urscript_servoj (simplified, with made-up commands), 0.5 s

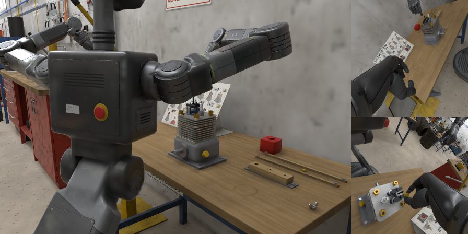R joints 121 45 -107 98 -41 69 122, 427 -127 1048, 0 -1 -100, -20 98 -1, 3, tips 16 34 125, 16 58 125, 7 45 62, -10 42 56, -22 42 51. L joints 138 76 -109 96 125 -83 -37, 412 362 1113, 0 0 -100, -50 87 1, 12, tips 17 -28 106, 17 -67 108, 6 -43 74, -10 -40 66, -21 -39 59. Torso joints 253. Base. Camera -688 -572 1233, 87 42 -24, 43 -90 -1
right: servoj([2.1169, 0.7913, -1.8629, 1.7034, -0.7169, 1.2090, 2.1346])
right: rq_move(247)
right: set_thumb([0.016, 0.034, 0.125])
right: set_index([0.016, 0.058, 0.125])
right: set_middle([0.007, 0.045, 0.062])
right: set_ring([-0.010, 0.042, 0.056])
right: set_little([-0.022, 0.042, 0.051])
left: servoj([2.4067, 1.3336, -1.9022, 1.6751, 2.1861, -1.4491, -0.6376])
left: rq_move(223)
left: set_thumb([0.017, -0.028, 0.106])
left: set_index([0.017, -0.067, 0.108])
left: set_middle([0.006, -0.043, 0.074])
left: set_ring([-0.010, -0.040, 0.066])
left: set_little([-0.021, -0.039, 0.059])
set_torso([0.253])
set_base([0.000, 0.000, 0.0000])

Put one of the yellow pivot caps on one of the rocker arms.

right: servoj([2.0896, 0.8008, -1.8705, 1.7201, -0.7311, 1.1789, 2.1218])
right: rq_move(253)
right: set_thumb([0.017, 0.045, 0.122])
right: set_index([0.017, 0.049, 0.123])
right: set_ring([-0.011, 0.042, 0.057])
right: set_little([-0.021, 0.041, 0.051])
left: rq_move(222)
left: set_index([0.017, -0.066, 0.108])
left: set_middle([0.006, -0.043, 0.073])
left: set_ring([-0.010, -0.041, 0.065])
left: set_little([-0.021, -0.040, 0.059])
set_base([0.000, 0.000, -0.0003])
